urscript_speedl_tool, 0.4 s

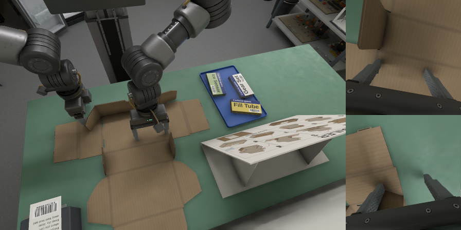R -295 601 345, 0 100 1, -25 -1 97, 90. L -50 613 268, 5 98 -21, -97 0 -25, 96. Base. Camera 629, 4 87 49, 100 -4 0

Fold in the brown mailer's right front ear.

speedl(in_tool([-0.139, -0.027, -0.024, 0.00, 0.00, 0.00]), a=5) # right
rq_move(139) # right
speedl(in_tool([0.000, 0.000, 0.000, 0.00, 0.00, 0.00]), a=5) # left
rq_move(33) # left
set_base([0.000, 0.000, 0.000])
